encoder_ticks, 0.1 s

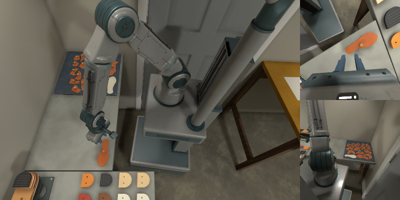R joints -24 34 19 127 -25 23 -98, 358 257 866, -1 0 -100, 32 95 0, 28. Torso joints 552. Base. Camera 159 539 1687, -1 -55 -84, -99 -11 8
1770,2432,2259,3491,1763,2313,931,28,552,0,0,2048

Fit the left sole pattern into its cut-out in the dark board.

1737,2462,2282,3444,1736,2341,902,28,551,0,0,2048
